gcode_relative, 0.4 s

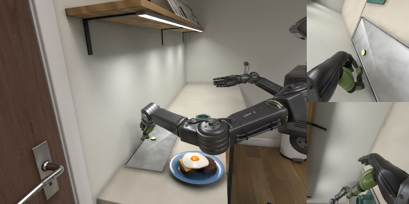R 510 -258 253, 21 97 15, 94 -15 -29, 96, tips 15 -12 123, 21 106 124, 4 106 125, -13 107 122, -28 104 102. L 619 383 61, 43 20 -88, -42 91 0, 14, tips 17 -25 106, 18 -63 107, 6 -43 72, -10 -40 64, -21 -40 58. Base. Camera -31 987 518, 66 -69 -30, -74 -67 -7

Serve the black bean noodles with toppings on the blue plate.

T1 G91 G1 X-0.4 Y0.1 Z0.2
T2 G91 G1 X-84.9 Y7.3 Z8.8 A-0.5 B1.5 C0.1 S12.8
